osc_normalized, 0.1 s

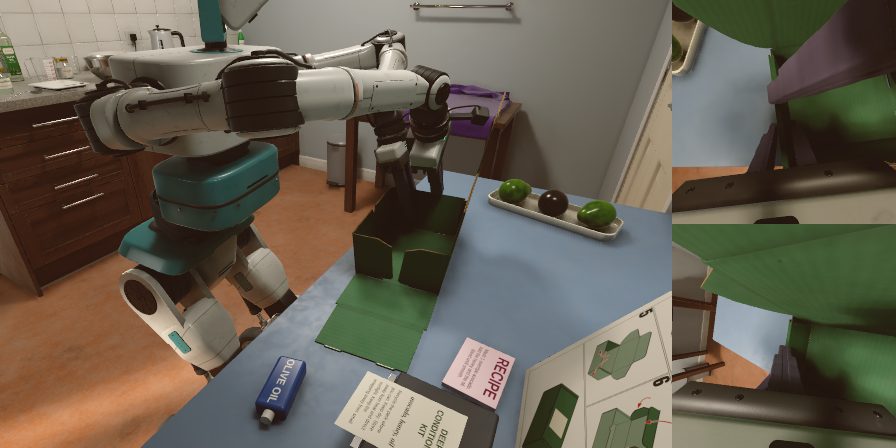R 510 122 108, 9 50 -86, -1 -86 -51, 0. L 462 126 41, 34 -1 -94, -1 -100 0, 24. Base. Camera 610 -674 438, -34 81 -48, 92 39 1

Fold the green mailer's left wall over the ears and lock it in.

[-0.003, -0.026, 0.071, -0.005, 0.012, -0.046, 0.77, 0.002, 0.000, 0.001, 0.000, 0.000, 0.000, 0.71, 0.000, 0.000, 0.000]
